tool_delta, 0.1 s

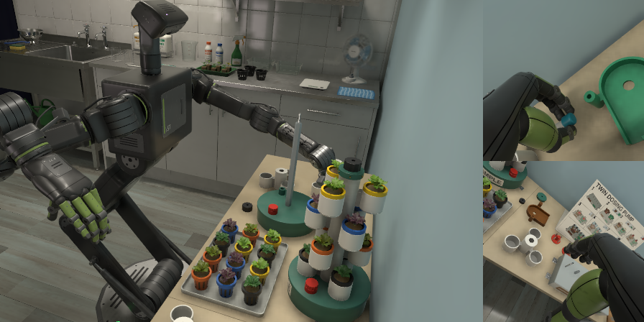R -282 419 563, -1 100 -2, 95 0 -33, 96, tips 15 -12 123, 21 106 124, 4 106 125, -13 107 122, -28 104 102. L 385 689 1033, 3 100 6, -95 1 32, 12, tips 15 -33 124, 24 -60 126, 6 -59 125, -9 -41 57, -21 -40 52. Base. Camera 734, 2 44 90, 100 -6 0

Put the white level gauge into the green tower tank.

R500500500500500500500t500500500i500500500m500500500r500500500 L494511462499510496488t502488496i499506498m500506497r499499499l500500500 B500500500
